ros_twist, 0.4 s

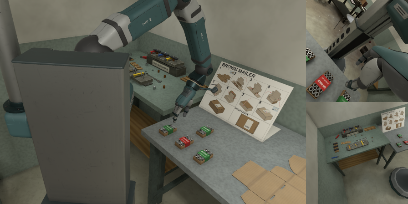R 295 -293 959, 6 12 -99, -76 65 3, 36, tips 15 12 125, 15 82 126, 7 43 74. Base. Camera -596 -195 1536, 87 2 -50, 5 -100 4

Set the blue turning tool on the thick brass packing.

twist: {linear: {x: 0.000, y: 0.002, z: 0.000}, angular: {x: 0.00, y: 0.00, z: 0.00}}
gripper: {position: 0.036}
thumb: {thumb_x: 0.000, thumb_y: 0.000, thumb_z: 0.000}
index: {index_x: 0.000, index_y: 0.000, index_z: 0.000}
middle: {middle_x: 0.000, middle_y: 0.000, middle_z: 0.000}
cmd_vel: {linear: {x: 0.015, y: 0.000}, angular: {z: 0.161}}
